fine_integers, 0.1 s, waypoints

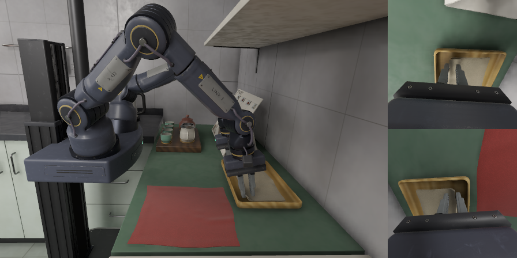R 562 -288 28, 21 0 -98, -98 -1 -21, 17. L 560 -79 27, 20 0 -98, 98 2 20, 17. Base. Camera 375 -870 386, 3 96 -27, 100 -2 4
56237,-28770,2764,-21195,20990,-2191,1728,56034,-7922,2707,20903,21320,2098,1658,0,0,0

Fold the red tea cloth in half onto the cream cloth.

56241,-28783,2761,-21169,20986,-2258,1728,56088,-7923,2767,20859,21271,2170,1658,62,-2,-3
